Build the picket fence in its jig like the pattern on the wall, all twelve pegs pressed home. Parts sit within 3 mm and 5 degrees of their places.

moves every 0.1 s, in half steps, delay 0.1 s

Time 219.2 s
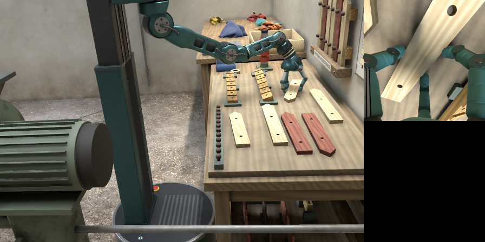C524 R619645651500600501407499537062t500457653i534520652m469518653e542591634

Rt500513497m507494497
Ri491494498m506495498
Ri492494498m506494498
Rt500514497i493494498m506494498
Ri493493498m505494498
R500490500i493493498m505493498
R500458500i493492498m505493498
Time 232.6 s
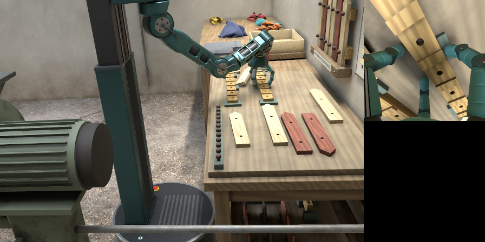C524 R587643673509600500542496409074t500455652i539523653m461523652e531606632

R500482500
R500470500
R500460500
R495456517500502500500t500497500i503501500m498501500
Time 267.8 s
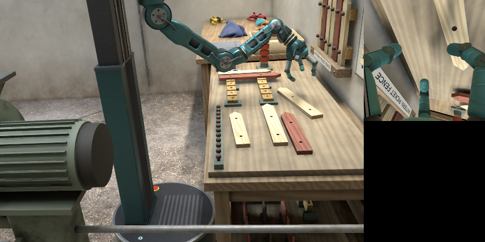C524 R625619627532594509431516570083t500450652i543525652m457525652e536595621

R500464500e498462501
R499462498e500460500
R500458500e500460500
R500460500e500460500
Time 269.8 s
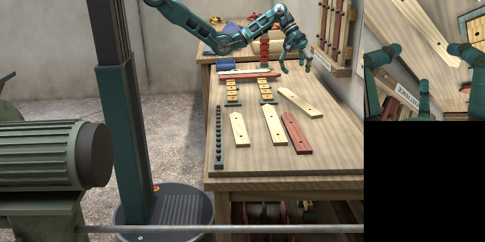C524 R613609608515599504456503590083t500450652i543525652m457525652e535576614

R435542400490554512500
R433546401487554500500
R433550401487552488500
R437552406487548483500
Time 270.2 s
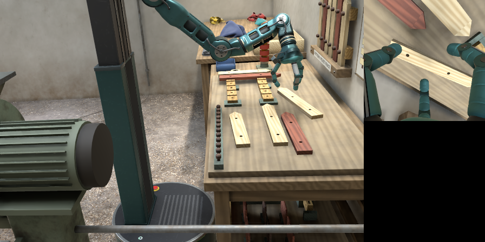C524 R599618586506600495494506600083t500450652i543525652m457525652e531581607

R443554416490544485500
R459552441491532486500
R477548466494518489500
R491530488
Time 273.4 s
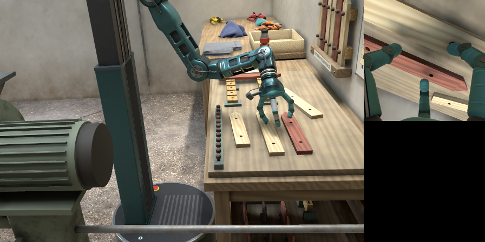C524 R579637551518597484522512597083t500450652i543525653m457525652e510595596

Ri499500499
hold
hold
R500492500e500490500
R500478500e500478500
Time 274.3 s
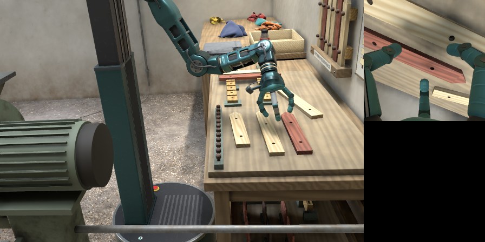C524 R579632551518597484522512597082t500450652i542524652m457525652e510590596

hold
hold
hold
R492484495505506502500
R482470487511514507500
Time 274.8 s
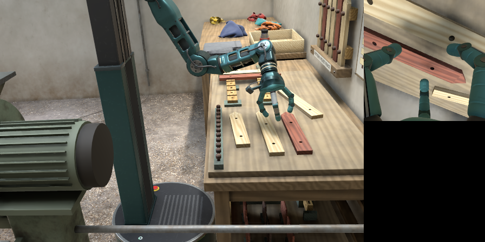C524 R579632551518597484522512597082t500450652i542524652m457525652e510590596

R470474477514526510500
R461488470517534511500
R458504467518536513500
R459516470516534513500
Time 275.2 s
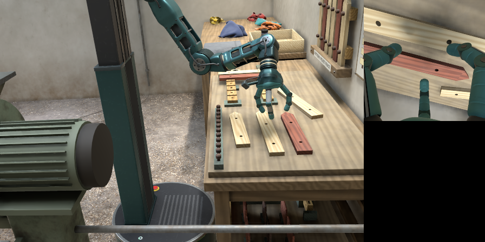C524 R573627547510599491538504592082t500450652i542524652m457525652e514587591

R472530481511524513500
R486536490508512510500
R496524495504504505500
R500508500
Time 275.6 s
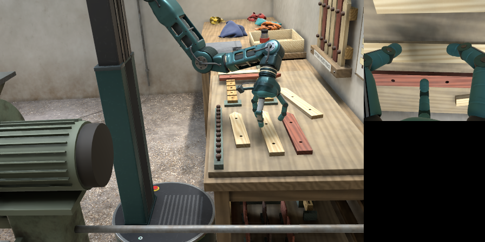C524 R566633542500600499554500584082t500450652i542524652m457525652e517584586

hold
hold
R502518499
R502538499
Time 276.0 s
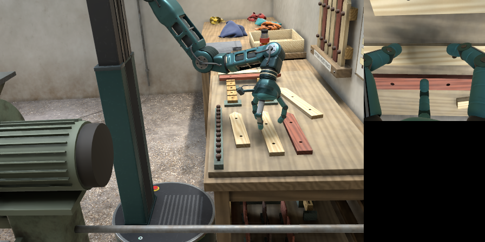C524 R566634542500600500554500584082t500450652i542524652m457525652e517584585

R502542499
R500536500
R500528500
R500522500
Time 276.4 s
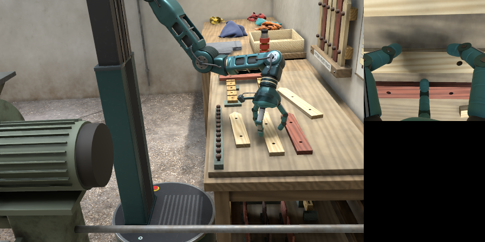C524 R567642542500600500554500584082t500450652i542524652m457525652e517584586

R500512500
hold
hold
Rt500503500i498499500m502499500
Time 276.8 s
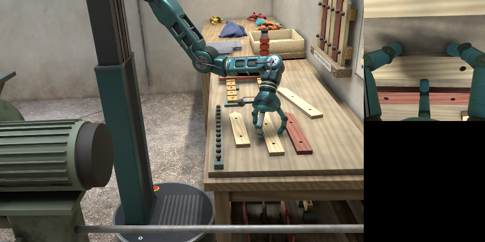C524 R566645542500600500554500584082t500450652i542524652m457525652e517584586

Rt500508500i493496500m507496500
Rt500512500i490494500m510494500
Rt500512500i490494500m510494500
Rt500512500m503498500
Rt500501500i499500500m502499500
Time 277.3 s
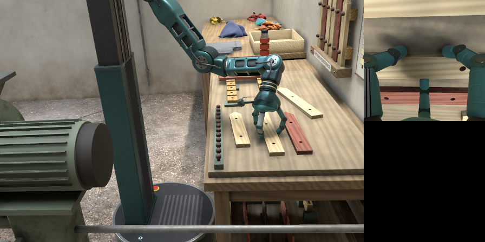C524 R566645542500600500554500584065t500460652i535520652m463522653e517584586

Rt500501499i496498499m508495498
Rt500503498i492496498m515492497
Rt500506498i490495497m516491496
Ri491496497
Ri491496498m513493497
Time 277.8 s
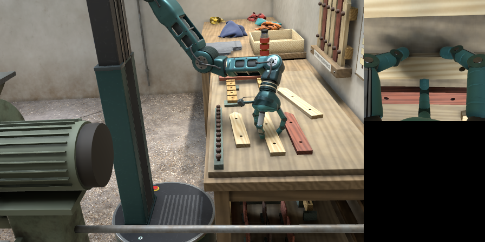C524 R566645542500600500554500584062t500463652i532519652m462522652e517584586

Ri492497498
Ri492497498
R500494500i492498498
R500466500i492498498
R506436504500502500500i492498498
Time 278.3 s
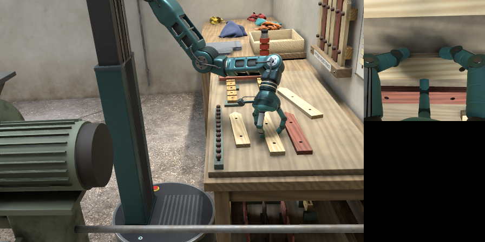C524 R566644542500600500554500584061t500464652i531518652m462522653e517584586

R533428526502508499500i491499498
R564440551504516499500i491499498
R586460571504520500500i491499498
R594478580503522501500i491499498
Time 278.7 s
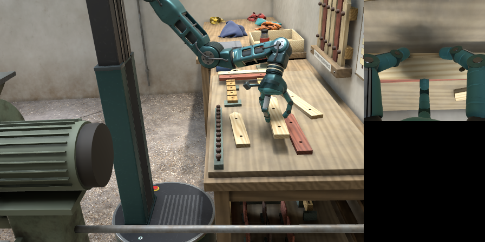C524 R575630549501600501561499579061t500464652i531518652m462522653e523580586

R590488593500524500500i491500498
R578490601499526498500i492500498
R564488610500528496500i492500498
R553488615501532491500i492500499
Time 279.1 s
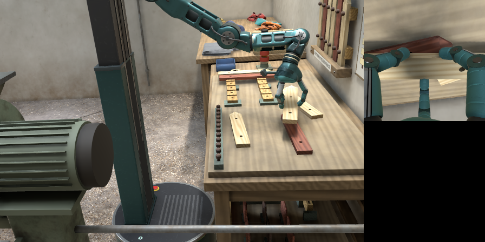C524 R594628570501600501574499567060t500464652i531518651m462522653e540564593

R548490619501532487500t500505499i492496498
R546488619502534482500
R542486619504536482500
R536486621504536482500
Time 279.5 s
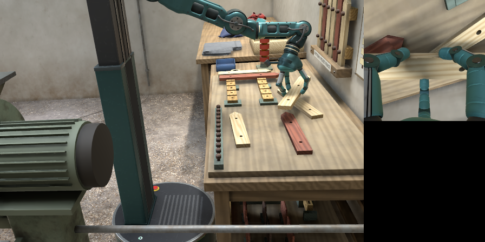C524 R604626596511599500588490546060t500464652i531518652m462522653e548553604

R528486622505540483500
R519486625507544485500
R502488625507546491500
R483494626508548499500
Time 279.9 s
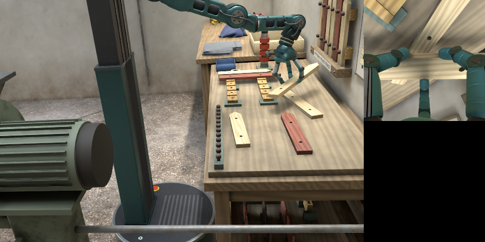C524 R609623623522597498596478517060t500464652i530518652m462522653e549549616

R465500620509546507500
R451506614510544511500
R440512608510542515500
R432518604509538518500
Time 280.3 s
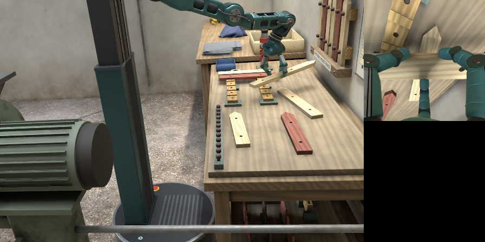C524 R600623649515599497597484483060t500464652i530517652m462522653e547549628

R428516604506536517500
R427514602505536513500
R429512597503534509500
R435510590504532505500
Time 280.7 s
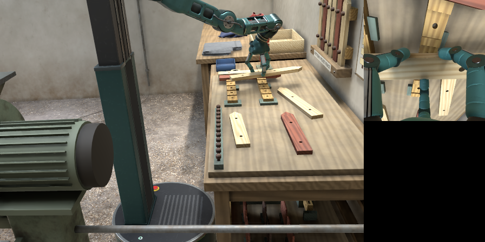C524 R584627672504600499590496457060t500465652i530517652m462522653e540557637

R450508572503524503500
R467508549503518501500
R486506525
hold
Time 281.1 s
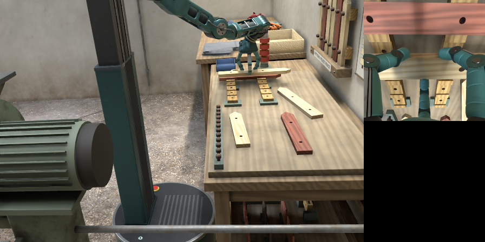C524 R574629685501600500582499442060t500465652i530517652m462522653e532565642

R502498499
hold
hold
hold
R499504498
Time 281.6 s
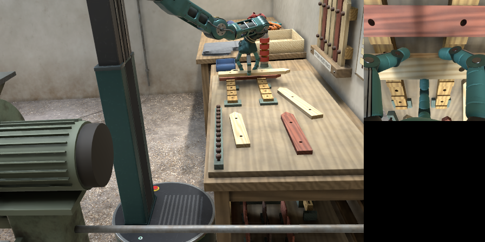C524 R574629686502600500582499442060t500465652i530517652m462522653e531565642

R499514498e500516500
R500524500e500528500
R500524500e500530500
R503512501e500516500
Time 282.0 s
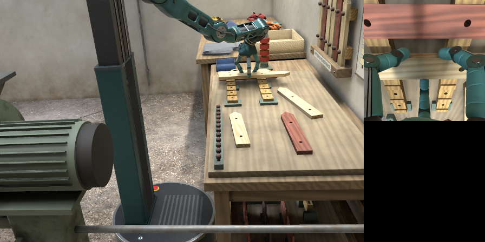C524 R574633686501600500582499442060t500465652i530517652m462522653e531568642

R500502500e500504500
hold
hold
hold
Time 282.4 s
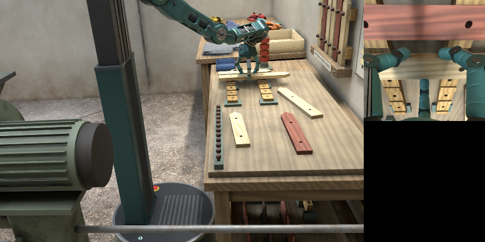C524 R574634686502600500582499442060t500465652i530517652m462522653e531570642

R500510500512500498500
R502518499525502497500
R500520496521502499500
R499514496510500498500
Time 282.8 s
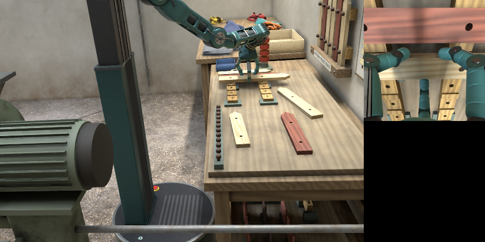C524 R575637686503599511581504442060t500465652i530517652m462522653e530574639

R499508496
R499504492
R499504496490500502500
R501506502482500503500
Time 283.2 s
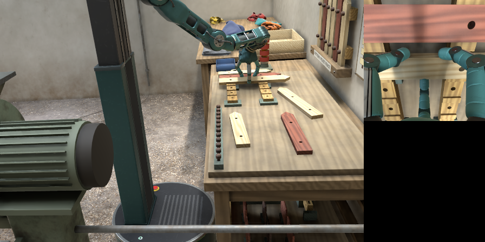C524 R575638685503599513582505442060t500465652i530517652m462522653e529576637

R500508506480500503500
R500506506484500502500
hold
hold
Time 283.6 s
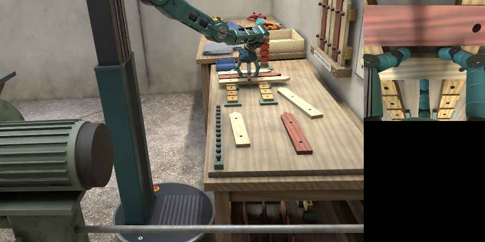C524 R574640686501600500582499442059t500465652i530517651m462522653e532568642

hold
R500502500t500503499i495497498m513493497
R501502497t500498500i501501500m507496499
Rt500491501i508504501m501500500
Rt500490501i510506501m498501500
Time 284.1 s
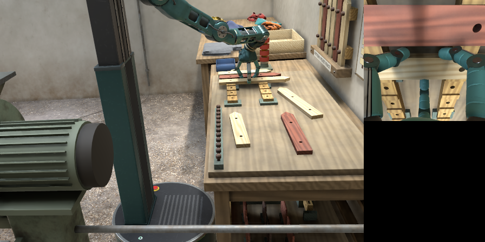C524 R575640686502600500582499442061t500463652i531518651m461522652e533568643

Rt500490501i510506501
Rt500496500i506503500
Ri502501500
hold
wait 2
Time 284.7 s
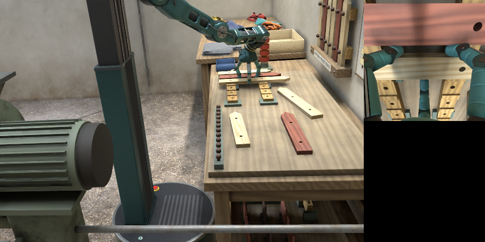C524 R575640685502600500582499442076t500453652i540523652m460523652e532568643

R499500498
hold
R499500498
R499500498i499500500
R499494498
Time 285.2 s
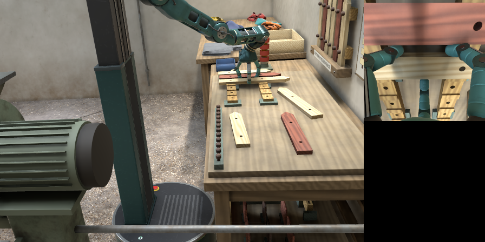C524 R575640685502600500582499442077t500453652i541523652m460523652e532569642

R499482498
R499470498
R500460500
R508454486500508500500t500497500i503501500m498501500
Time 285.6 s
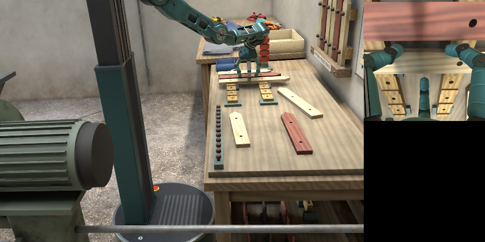C524 R574635685502600500582499442076t500453652i540523652m460523652e531570642

R520452463500518500500
R536456436501530502500t500498500m498501500
R553462412501542502500
R560468399501550502500
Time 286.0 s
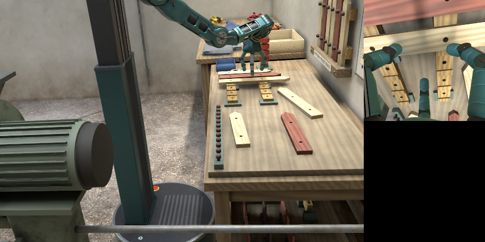C524 R580625675501600500571499429081t500451652i542524652m458524652e532573636

R562472396499552503500
R560474397498552501500
R560476397500550500500
R562476396500550500500
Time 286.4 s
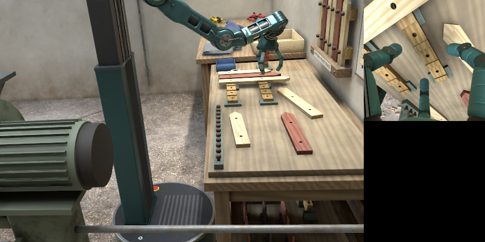C524 R594619653500600500539500408081t500451652i542525652m458524652e537573624

R561476394498552501500
R561476394497552499500
R562476396499550498500
R559474399499550498500
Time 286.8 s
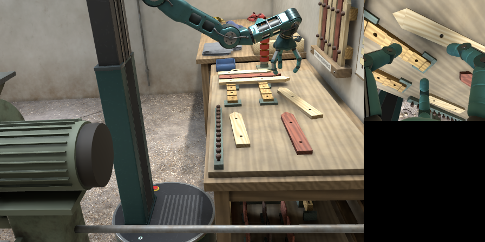C524 R607614630499600500501500400081t500451652i542525652m458524652e542568611

R556476404499548498500
R548480418500540500500
R535486438500530500500
R522492462499518498500
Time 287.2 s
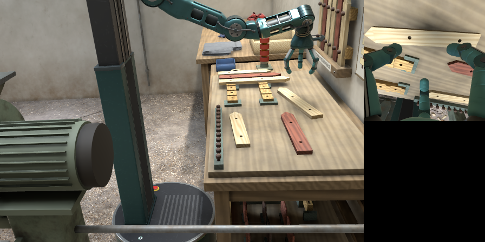C524 R618610611499600500469500405081t500451652i543525652m458524652e547559601

hold
R502498499
hold
hold
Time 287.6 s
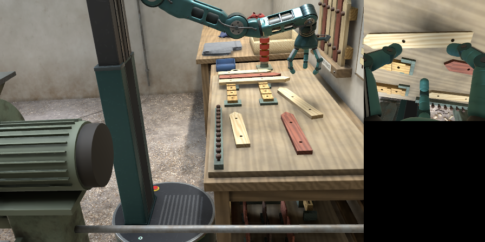C524 R620609608500600500464500407081t500451652i543525652m458524652e549556598

hold
hold
R500508500e500508500
R500524500e500524500
R500538500e500538500
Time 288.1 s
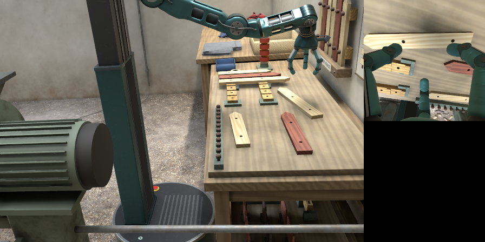C524 R620610608500600500464500407081t500451652i543525652m458524652e549557598

R500548500e500544500
R500552500e500544500
R500548500e500542500
R500540500e500540500
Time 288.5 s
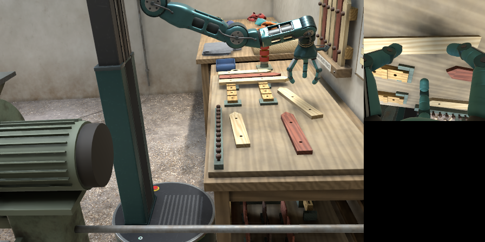C524 R620621608500600500464500407081t500451652i543525652m458524652e549566598

R500538500e500540500
R500540500e500540500
R500540500e500540500
R500536500e500540500
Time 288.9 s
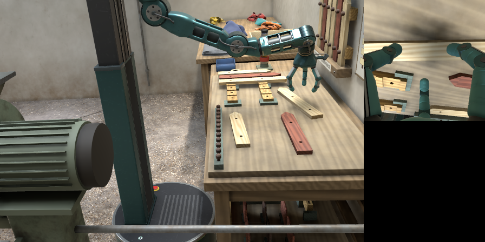C524 R620630608500600500464500407081t500451652i543525652m458524652e549575598

R500524500e501538502
hold
R500500500
hold
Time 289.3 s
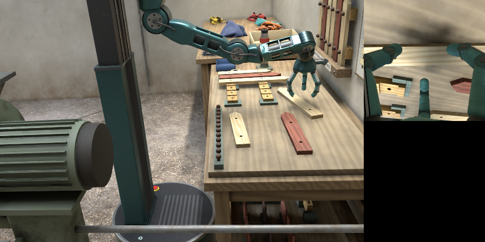C524 R620634608500600500464500407081t500451652i543525652m458524652e549582598

hold
hold
R498522501
R496540501500498500500
R496544500
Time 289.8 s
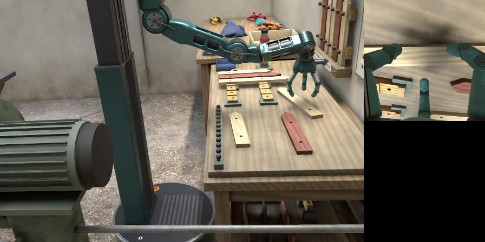C524 R620635608500600500464500407081t500451652i543525652m458524652e548582598

R500538500
R500532500
R500522500
R500512500
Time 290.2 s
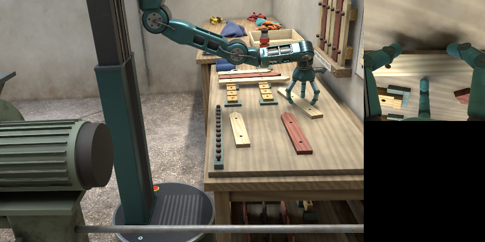C524 R620644608500600500465500406081t500451652i543525652m458524652e548582598

hold
hold
Rt500503500i498499500m502499500
Rt500508500i493496500m507496500
Rt500512500i490494500m510494500
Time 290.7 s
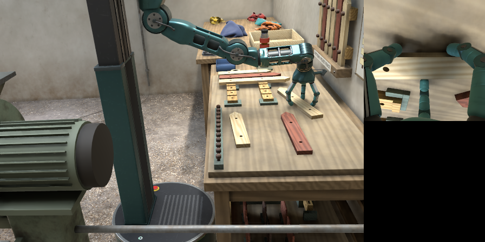C524 R620645608500600500465500406081t500451652i542524652m458524652e548582598

Rt500512500i490494500m510494500
Rt500505500i490494500m499500500
Rt500497500i489494500
Ri489494499
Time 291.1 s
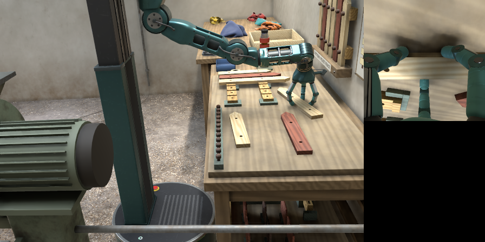C524 R620645608500600500465500406064t500462653i534519653m462522653e548582598

Rt500502499i494497499
Rt500508499i496498498m507496499
Rt500511498i493496497m512493498
Rt500510498i490494496m515492497
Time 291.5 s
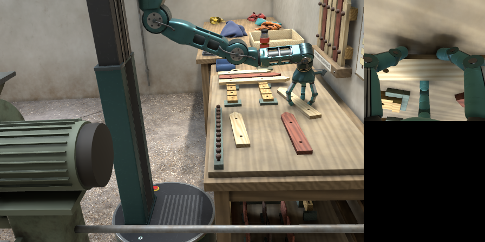C524 R620645608500600500465500406061t500463652i528516653m459523653e548582598

hold
Ri492495497
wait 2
R500496500
R500484500e500486500
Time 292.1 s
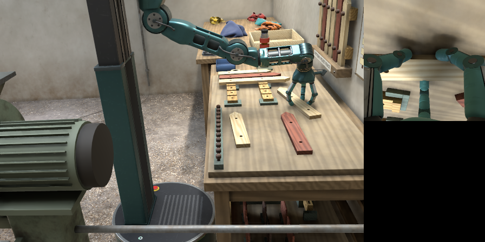C524 R620645608500600500465500406056t500468651i526515652m460523653e548582598

R500472500e500472500
R500470500e500470500
R498484501e500484500
hold
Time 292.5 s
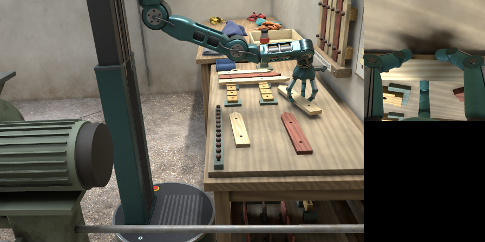C524 R620641608500600500465500406055t500468651i526515652m460523653e548578598

hold
hold
hold
R497482499
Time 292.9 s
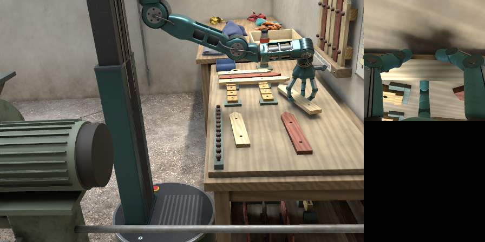C524 R620640608500600500465500406055t500468651i526515652m460523653e548577599

R499468503500498500500
R494460519503486501500
R489454538505470502500
R482454556505456502500
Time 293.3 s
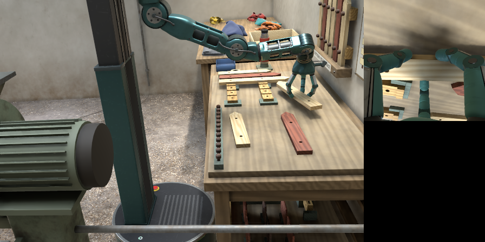C524 R619635609500600501469500405055t500468651i526515652m460523653e548577599

R476458569504448500500
R475466576504442500500
R477474577502440499500
R481476582499442498500
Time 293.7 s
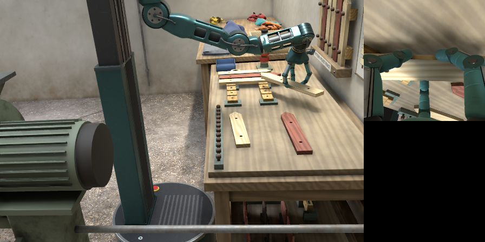C524 R615627623499600503506503400055t500468651i526515652m460523653e551573605

R485476585496442495500
R492468586492442490500
R496462587490444485500
R503460582487448481500
